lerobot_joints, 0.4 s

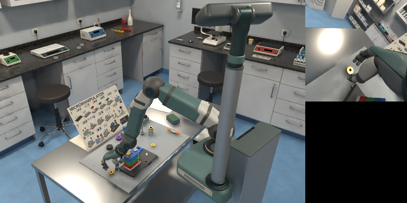R joints -28 59 106 -22 0, 545 270 49, 0 0 -100, 89 46 0, 42, tips 15 18 125, 24 75 125, 6 75 125. Torso joints 840. Base. Camera -471 875 1125, 65 -58 -49, -67 -74 0
{"j1.pos": -27.6, "j2.pos": 58.7, "j3.pos": 105.8, "j4.pos": -21.7, "j5.pos": 0.1, "grip.pos": 44, "thumb_x.pos": 14.8, "thumb_y.pos": 17.9, "thumb_z.pos": 124.6, "index_x.pos": 23.9, "index_y.pos": 75.4, "index_z.pos": 125.2, "middle_x.pos": 6.2, "middle_y.pos": 75.1, "middle_z.pos": 125.4, "t1.pos": 840.2, "forward.pos": 0.0, "left.pos": 0.0, "turn_left.pos": 0.0}

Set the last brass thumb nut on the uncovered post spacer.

{"j1.pos": -27.5, "j2.pos": 62.2, "j3.pos": 103.8, "j4.pos": -23.2, "j5.pos": 0.1, "grip.pos": 43, "thumb_x.pos": 14.8, "thumb_y.pos": 18.9, "thumb_z.pos": 124.6, "index_x.pos": 23.9, "index_y.pos": 74.5, "index_z.pos": 125.1, "middle_x.pos": 5.4, "middle_y.pos": 75.8, "middle_z.pos": 125.2, "t1.pos": 840.3, "forward.pos": 0.0, "left.pos": 0.0, "turn_left.pos": 0.0}
